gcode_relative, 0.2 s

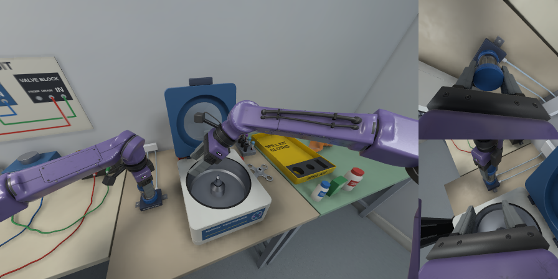R 463 29 234, 2 65 -76, 100 0 2, 60. L 485 225 88, 0 0 -100, 76 65 0, 54. Base. Camera 138 -4 554, 82 -3 -57, -4 -100 0

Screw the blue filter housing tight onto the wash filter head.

T2 G91 G1 X0.3 Y-0.5 Z0.4 A0.4 B0.1 C-17.5 S13.7
